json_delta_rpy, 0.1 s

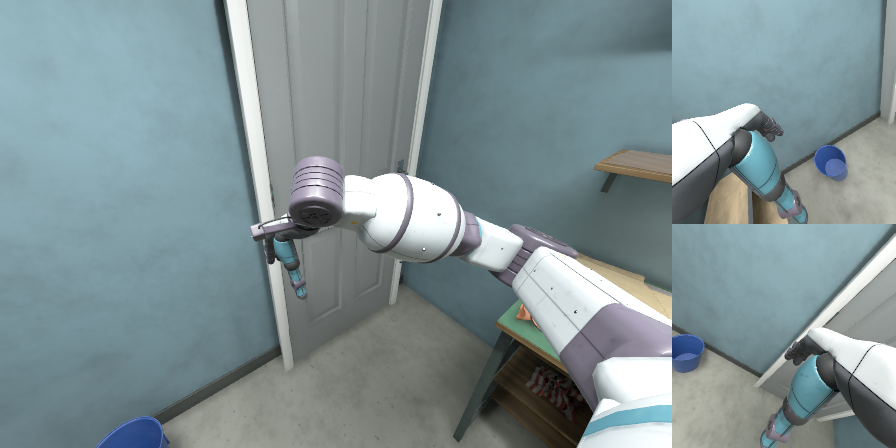R 640 -211 1053, 0 0 -100, 100 0 0, 119, tips 21 -14 152, 30 130 154, 6 130 155. L 686 404 1051, 0 0 -100, -100 0 0, 119, tips 21 13 152, 30 -130 154, 6 -130 154. Base. Head -34 29. Camera 212 -52 1417, 72 -50 -48, -57 -82 0

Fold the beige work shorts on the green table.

{"base": {"forward": -2.7, "left": 0.0, "turn_left": -3.6}}
